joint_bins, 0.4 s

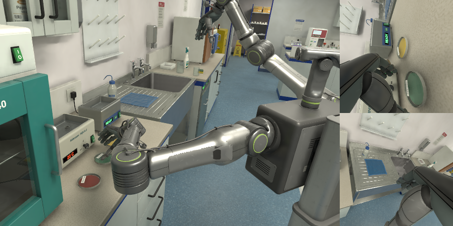R joints 120 4 36 13 -114 29, 708 70 552, 0 0 -100, 100 0 0, 114, tips 18 -13 147, 25 124 148, 5 125 149, -15 125 145, -33 123 122. L joints -8 86 119 32 -55 15, 542 673 59, 22 63 -74, -96 28 -5, 105, tips 18 6 148, 25 -117 149, 5 -117 149, -15 -118 145, -33 -117 126. Torso joints 665. Camera -488 886 694, 81 -43 -39, -44 -89 7

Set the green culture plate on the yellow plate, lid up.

128 128 129 128 127 128 255 128 128 128 128 128 128 128 128 128 128 128 128 128 128 128 129 110 125 119 125 117 235 128 128 128 128 128 128 128 128 128 128 128 128 128 128 128 128
